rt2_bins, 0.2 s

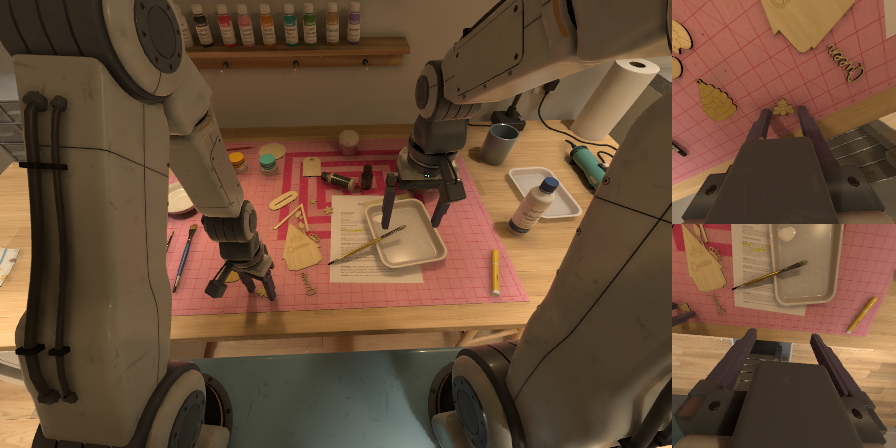R 580 -153 209, 0 0 -100, 0 -100 0, 80. L 550 147 19, 0 0 -100, -40 -92 1, 41. Camera 236 -3 634, 63 -3 -78, -4 -100 0

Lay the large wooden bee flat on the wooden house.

0 128 128 128 128 128 128 0 128 128 127 128 128 129 124
